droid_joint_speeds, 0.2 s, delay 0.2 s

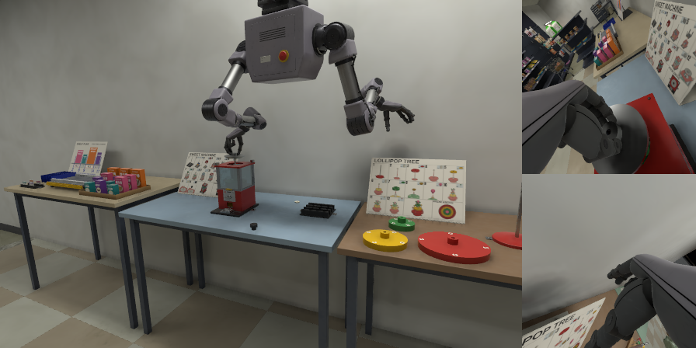R joints 5 12 122 146 92 -150, 480 -354 434, 5 -39 -92, 70 -64 30, 96, tips 15 -12 123, 26 105 124, 5 106 125, -16 106 122, -40 102 103. L joints -47 3 130 -32 -101 114, 81 385 314, -4 0 -100, 41 -91 -2, 24, tips 14 -25 124, 22 -63 125, 5 -66 125, -12 -42 56, -28 -39 51. Torso joints 775. Base. Camera -1174 -740 524, 78 59 -20, 60 -80 -4

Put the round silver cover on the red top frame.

[0.00, 0.00, 0.00, 0.00, 0.00, 0.00, 0.00, 0.000, 0.000, 0.000, 0.000, 0.000, 0.000, 0.000, 0.000, 0.000, 0.000, 0.000, 0.000, 0.000, 0.000, 0.000, 0.01, -0.01, -0.05, 0.00, 0.04, 0.02, 0.90, 0.000, 0.000, 0.000, 0.000, 0.000, 0.000, 0.000, 0.000, 0.000, 0.000, 0.000, 0.000, 0.000, 0.000, 0.000, 0.000, 0.000, 0.000, 0.00]
